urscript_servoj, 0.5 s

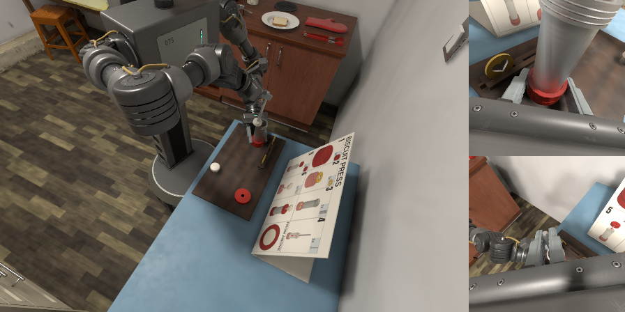R joints 107 16 -94 127 -44 -24 -47, 442 92 272, 32 72 -62, 91 -41 0, 8. L joints 7 38 -48 129 -3 -41 -146, 442 93 26, 70 -59 -41, -64 -77 0, 56. Torso joints 676. Base. Camera 760 -488 790, -36 47 -81, 75 66 5
servoj([1.8725, 0.2742, -1.6324, 2.2148, -0.7754, -0.4107, -0.8206]) # right
rq_move(235) # right
servoj([0.1254, 0.6607, -0.8380, 2.2586, -0.0456, -0.7161, -2.5525]) # left
rq_move(125) # left
set_torso([0.676])
set_base([0.000, 0.000, 0.0000])

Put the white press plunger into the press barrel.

servoj([1.8598, 0.2770, -1.6359, 2.2144, -0.7726, -0.4180, -0.8328]) # right
rq_move(255) # right
servoj([0.1276, 0.6607, -0.8385, 2.2578, -0.0481, -0.7174, -2.5485]) # left
rq_move(147) # left
